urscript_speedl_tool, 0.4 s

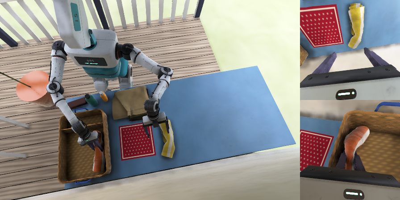R -395 1220 108, 30 84 -46, -94 18 -28, 24. L 22 1060 197, 16 90 -40, 97 -8 21, 115. Base. Camera 1296, -3 93 37, 100 3 0

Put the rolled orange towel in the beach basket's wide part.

speedl(in_tool([-0.005, 0.005, 0.007, -0.01, 0.00, -0.01]), a=5) # right
rq_move(212) # right
speedl(in_tool([0.000, 0.000, 0.000, 0.00, 0.00, 0.00]), a=5) # left
rq_move(25) # left
set_base([0.000, 0.000, 0.000])
